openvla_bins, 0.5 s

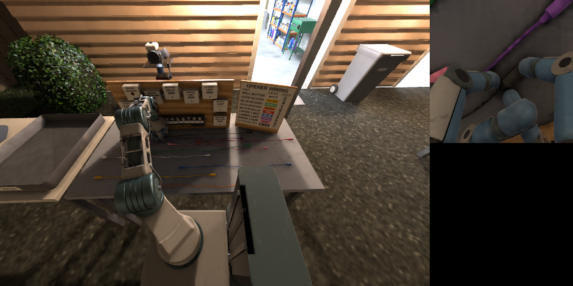R -356 -43 985, 5 66 75, -23 -72 65, 13, tips 0 -16 158, 41 0 158, 0 16 157, 24 0 99. Base. Head -90 48. Camera 727, 0 -67 -74

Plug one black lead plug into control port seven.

128 128 128 128 128 128 21 128 128 128 128 128 128 128 128 128 128 128 128 128 128 128 128 128
